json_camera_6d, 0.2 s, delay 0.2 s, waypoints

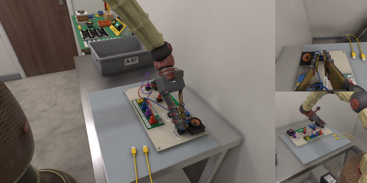R 160 113 592, 26 96 -12, -93 21 -29, 14. Camera 507, 0 -81 -59
{"arm": {"position": [0.160, 0.113, 0.592], "rotation": [0.256, -0.182, -0.949, -0.932, 0.213, -0.292], "gripper": 0.014}}

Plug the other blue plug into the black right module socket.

{"arm": {"position": [0.160, 0.114, 0.593], "rotation": [0.257, -0.170, -0.951, -0.932, 0.217, -0.291], "gripper": 0.022}}
